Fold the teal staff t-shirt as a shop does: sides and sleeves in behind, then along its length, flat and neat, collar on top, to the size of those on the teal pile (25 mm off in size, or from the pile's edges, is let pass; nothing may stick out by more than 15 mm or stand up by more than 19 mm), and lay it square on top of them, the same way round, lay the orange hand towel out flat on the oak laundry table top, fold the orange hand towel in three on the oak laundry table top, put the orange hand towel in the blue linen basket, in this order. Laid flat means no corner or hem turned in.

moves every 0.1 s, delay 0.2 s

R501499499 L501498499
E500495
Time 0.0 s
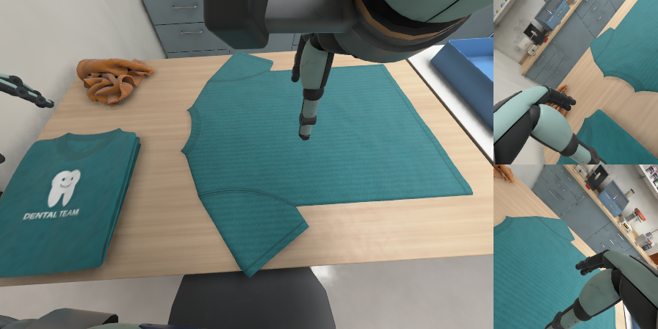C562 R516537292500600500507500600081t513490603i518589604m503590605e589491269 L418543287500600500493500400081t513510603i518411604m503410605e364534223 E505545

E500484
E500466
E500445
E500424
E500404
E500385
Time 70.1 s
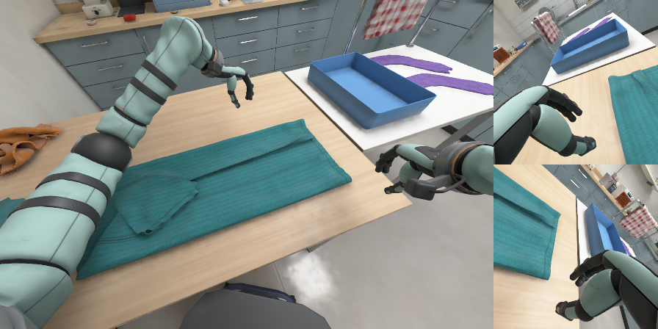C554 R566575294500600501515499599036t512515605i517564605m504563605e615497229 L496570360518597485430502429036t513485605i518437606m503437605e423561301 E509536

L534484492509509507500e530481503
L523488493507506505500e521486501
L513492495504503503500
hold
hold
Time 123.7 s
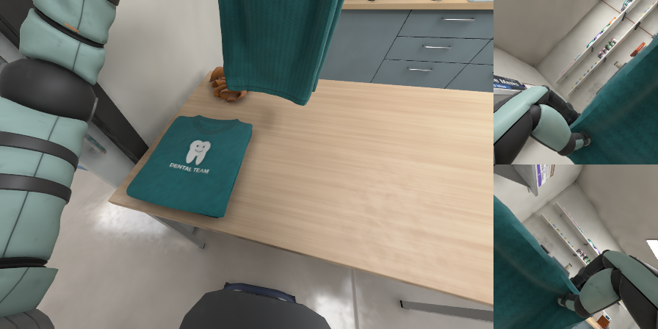C554 R535497364527570566527429565002t516523604i518538604m503536604e572489264 L491497382527571565473571435003t510479604i518464603m503463605e430529305 E509536

B492492549
B493494541
B494496531
B496497520
B499498509
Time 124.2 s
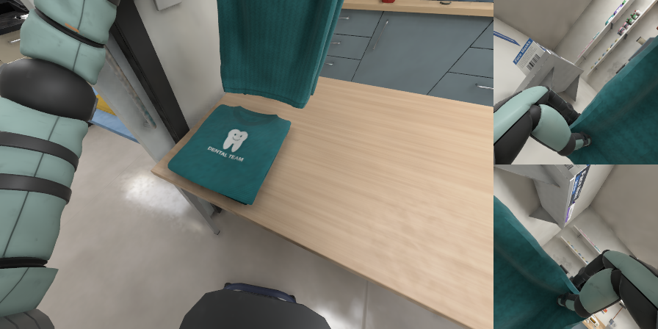C554 R535497364527570566527429565002t517523604i518538604m503536604e571489265 L491497382527571565473571435003t510479604i518464603m503462605e429529304 E509536

hold
hold
hold
hold
hold
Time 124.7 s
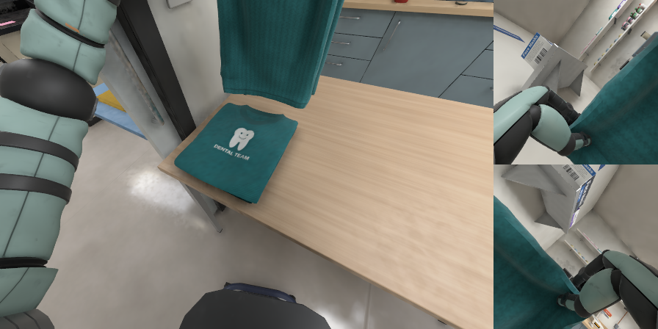C554 R535497364527571566527429565002t517523604i518538604m503536604e570489265 L491497382527571565473570434003t510479604i518464603m503462605e428529302 E509536

hold
R501499499 L501499499
hold
hold
hold
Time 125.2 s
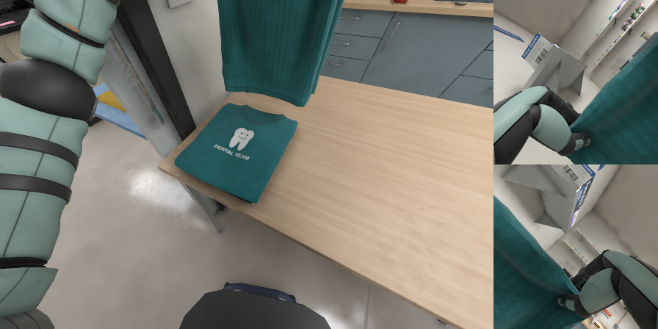C554 R535497364527570566526429565002t517523604i518538604m503536604e570489266 L491497382527571565473571435003t510479604i518464603m503462605e428529303 E509536

hold
hold
hold
hold
hold
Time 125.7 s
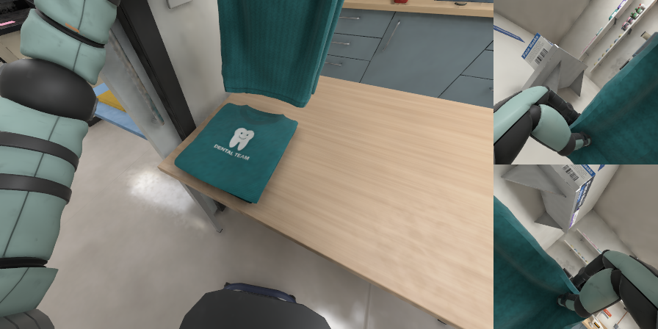C554 R535497364527570566526429565002t517523604i518538604m503536604e570489266 L491497382527571565473571435003t510479604i518464603m503462605e428529303 E509536

hold
hold
hold
hold
hold
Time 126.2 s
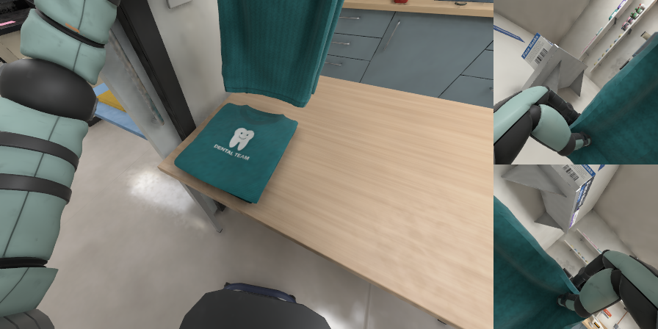C554 R535497364527570566526429565002t517523604i518538604m503536604e570489266 L491497382527571565473571435003t510479604i518464603m503462605e428529303 E509536

hold
hold
hold
hold
hold
hold
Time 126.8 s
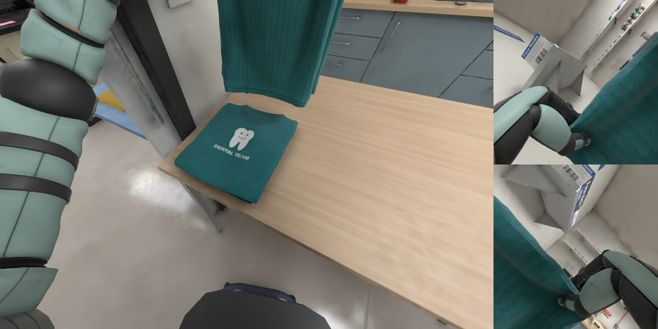C554 R535497364527570566526429565002t517523604i518538604m503536604e570489266 L491497382527571565473571435003t510479604i518464603m503462605e428529303 E509536

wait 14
R501498500500501500500 L501498502500501500500
R502498503500502500500 L502499506
R503499507500503500500 L504500511500502499500
R503501509500503500500 L506500514500504499500
R504502511501504500500 L507501517501504500500
R504503512501505500500 L506503518501504500500
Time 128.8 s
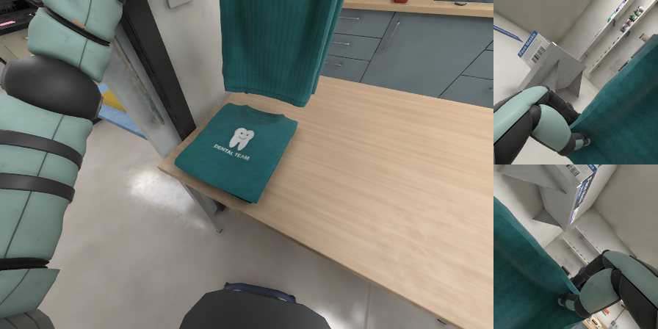C554 R536497367529571564529429565002t517523604i518538604m503536604e568490267 L492497387529571564471570435003t510479604i518464603m503462605e430528303 E509536

R503504510500504500500e484508509 L506504516500504500500
R503505507500503500500e486505506 L505506513500504500500
R502507504501503500500 L504507509501503500500
R501510502501503500500 L503509505501502500500
R501514501500502500500 L503514503500502500500
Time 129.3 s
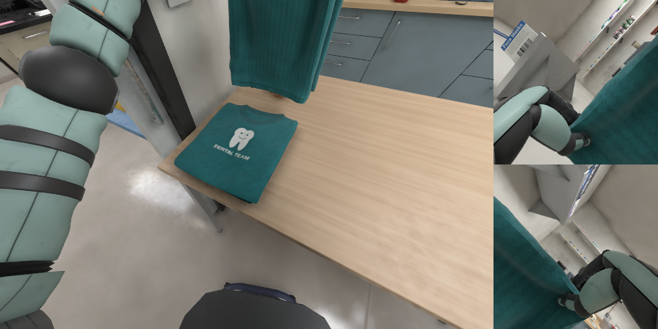C554 R538500373534571562534429562002t517523604i518538604m503536604e561492270 L495501396534571562466570438003t510479604i518464603m503462605e438526303 E509536

R501517501500502500500e495506504 L503517503500502500500
R501518500e494504504 L502518502
R500517499500501500500e496506505 L501518500500501500500
R500513497e499507506 L500514497
R499510495 L498510495
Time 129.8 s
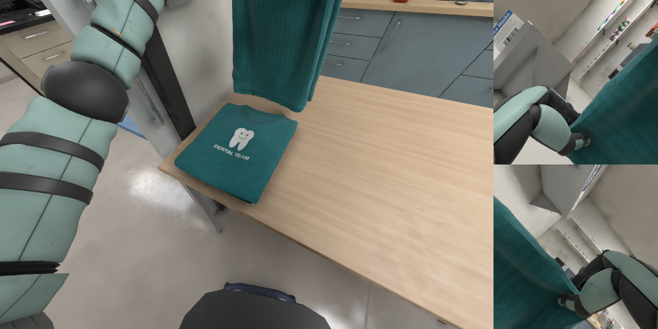C554 R538510375536570561536429561002t517523604i518538604m503536604e559494271 L497510399536571561464571439003t510479604i518464603m503462605e439531304 E509536

R496507491 L496507490
R493505486 L493505485
R491503482 L490503481
R490503480 L489503480
R490503481 L490503481
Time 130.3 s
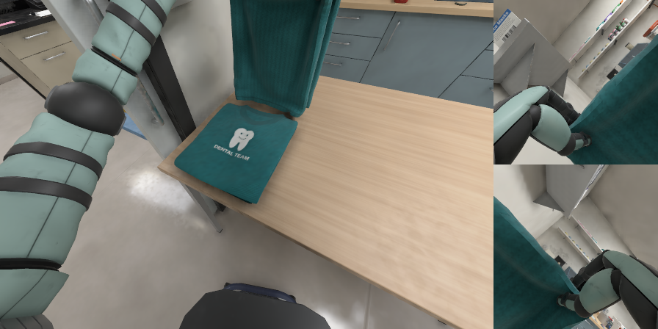C554 R536516370536570561536429560002t517523604i518538604m503536604e559494271 L494516395536571561464571439003t510479604i518464603m503462605e432538304 E509536

R491503483 L491503482
R492503483 L491503483
R492503483499500501500 L491503484499501501500
R492503483498500501500 L491503483
R492503483 L492503483499500501500
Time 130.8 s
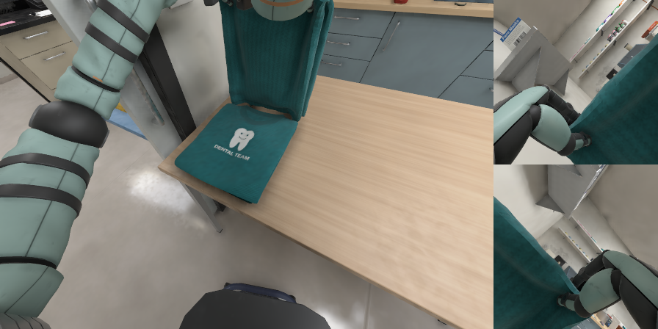C554 R530519361536571561536429561002t517523604i518538604m503536604e558489267 L489519386536571561464571439003t510479604i518464603m503462605e421544302 E509536

R492503484498501501500 L492503484498500501500
R492503484 L492503484498500501500
R493504485498500501500 L493504485498500501500
R493505486498500501500 L493504486498500501500
R494506487498500502500 L494506487498500501500
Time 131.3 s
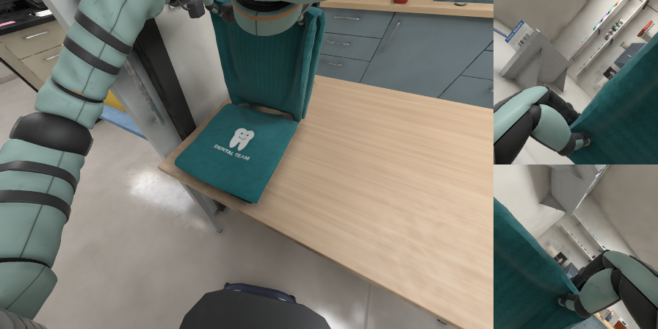C554 R525522353535573559537431562002t517523604i518538604m503536604e557486265 L484522378535573559463568437003t510479604i518464603m503462605e413547299 E509536

R494507487498500502500 L494507487498500502500
R495509488498500501500 L495508488497501502500
R495510488497500501500 L495509488497501502500
R495511489497500502500 L495511489497500502500
R495512489497500502500 L495512489497500502500
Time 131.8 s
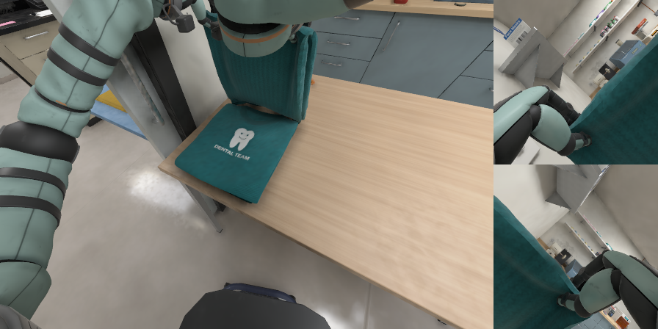C554 R521527346533576556539435565002t517523604i518538604m503536604e556485263 L480527371533576555461565435003t510479604i518464603m503462605e406548296 E509536

R496513489497500502500 L496512489497500502500
R496513490497500502500 L495513490497500502500e491501495
R496513490497500502500 L495513490497500502500
R496513490496500502500 L495513490496500502500
R495513490496500502500 L496513490496500502500
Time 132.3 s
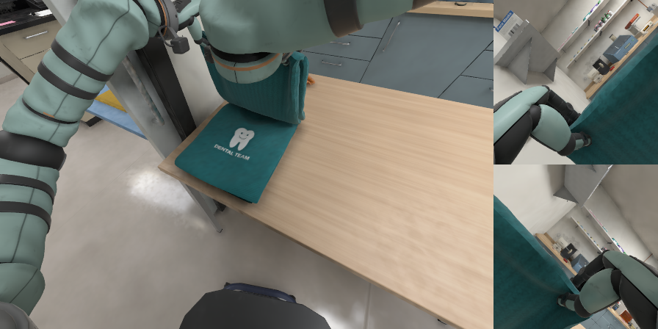C554 R518535341531580551541440569002t517523604i518538604m503536604e555485264 L477535366531580551459560431003t510479604i518464603m503463605e400550293 E509536

R495513489497500502500 L496513489497500502500
R496513489497500502500 L496512489497500502500
R496512489497500502500 L495511489497500502500
R495511489497501503500e500507507 L495511489497500502500
R495511489497501502500 L495511489497500502500
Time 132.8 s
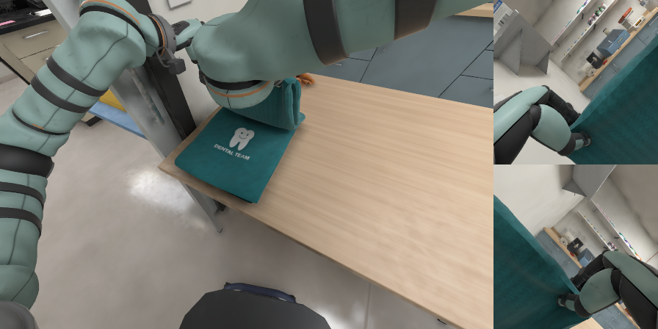C554 R515543335528584546543446573002t517522604i518538604m503536604e554487266 L474543360528584546457554427003t510479604i517464603m503463605e395551289 E509536

R495511489497500502500 L494511489497500502500i497516490
R495512489496500502500 L494511489496501502500
R495511488496500502500 L495510489496500503500
R495511488497500502500 L495511488497500503500
R495511489497500502500 L495511488497500502500
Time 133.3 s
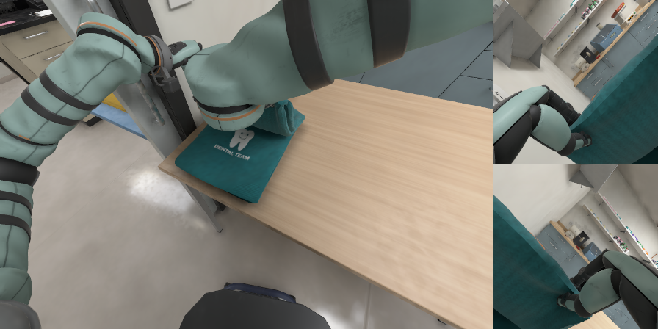C554 R512551330525588541545453575002t517522604i518538604m503536604e553489268 L470551355525588541455548425003t510479604i517464603m503463605e390552285 E509536

R495511489497500502500 L495511489497500502500
R495511488497500502500 L495511489496500502500
R495511488496500503500 L495510489496500502500
R495511489496500503500 L495510488497500502500
R495510489497500502500 L495510489497500502500
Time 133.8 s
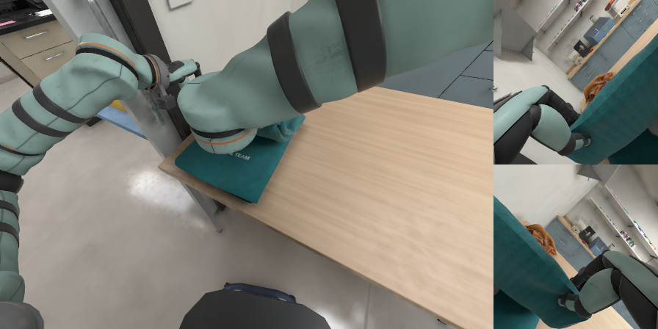C554 R509557324522591536547458578002t517522604i518538604m503536604e551491269 L467557349521591536454542422003t510479604i517464603m503463605e386551281 E509536

R496509490497500502500 L495509490497500502500
R497507492 L496507491497500502500
R498504494498500501500 L498504493
R499502495 L499502495499500501500
hold
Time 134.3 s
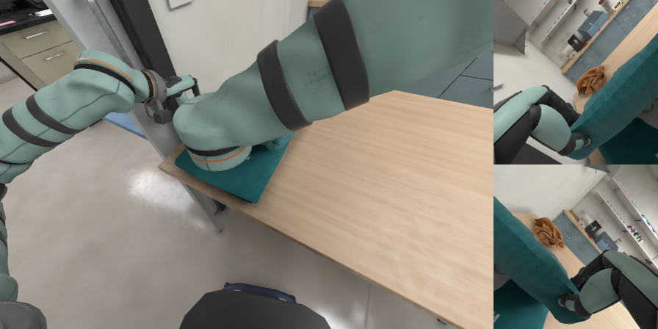C554 R506564319518593531548464580002t516522604i518537604m503536604e550494271 L464564344518594530452535420003t510479604i517464603m503463605e383551277 E509536

R500499498
hold
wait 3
R501500498500500501500 L500500498
R500502497 L499501497499501501500
R499503496499500501500 L498503496
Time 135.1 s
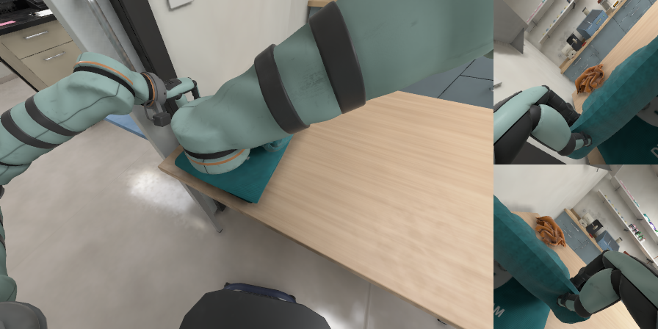C554 R505565318518594530548465581002t516522604i518537604m503536604e549494272 L464565343518594530452535419003t510479604i517464603m503463605e382551276 E509536

R498504494498500501500 L498504494499500501500
R498506493498500501500 L498506493498500501500
R497507492498500501500 L497507492498500501500
R497508491498500501500 L496508492498500501500
R497508491498500502500 L496508491497500502500
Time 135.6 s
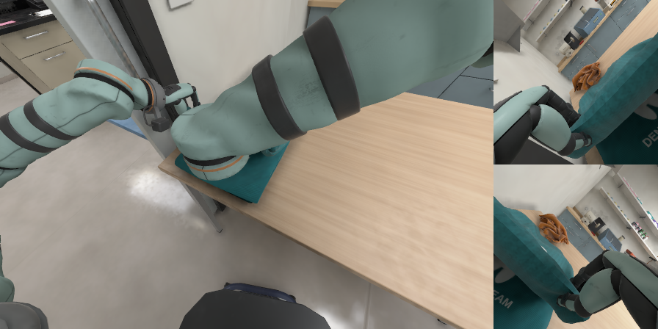C554 R504568316516595527549468581002t516522604i518537604m503536604e549496273 L463568341517595527451532419003t511479604i517464603m503463605e381550275 E509536

R496508491497500502500 L496507490497500502500
R496508491497500502500e499511507 L496507491497500502500
R496507490498500502500 L496507491497500502500
R496507490497500502500 L496507490497500502500
R495506490497500502500 L495506490497500502500
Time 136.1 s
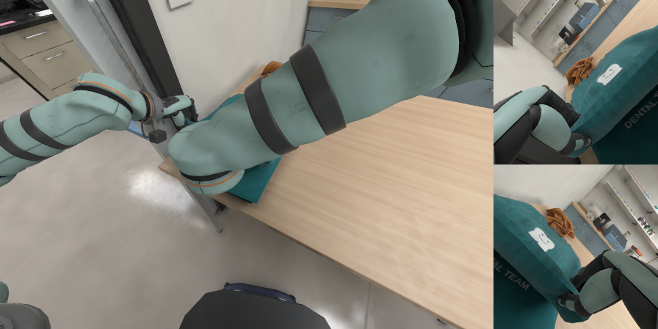C554 R501573312514596523550473583002t516522604i518537604m503536604e548499275 L460573337514596523450527418003t511479604i517465603m503463605e378550271 E509536

R495506490497500502500 L495505490497500502500
R496506490497500502500 L495505490497500502500
R496505490497500502500 L495506489497500502500
R496505490497500502500 L495505489497500502500
R496504490497500502500 L495504490497500502500
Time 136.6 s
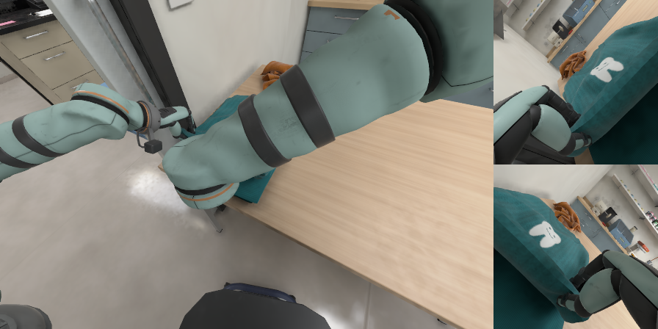C554 R499578307510598518550479584002t516522604i518537604m503536604e546502277 L457578332511598517449520416003t511479604i517465603m503463604e376547268 E509536

R496503491497499502500 L496503491497500502500
R497502493 L497502492
R498501494498500501500 L498501494499499501500
R499501495 L498500495499499501500
R500500497 L499499497499500501500
